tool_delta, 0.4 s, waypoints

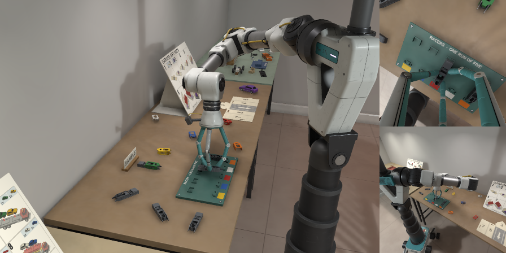R 97 703 1228, 3 98 -18, 26 17 95, 29, tips 0 -17 199, 19 11 199, -19 11 199. Base. Camera 746, 1 41 91, 100 -3 0

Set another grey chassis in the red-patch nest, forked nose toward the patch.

R501501509503502501485t500514496i494491497m505491497 B500500500
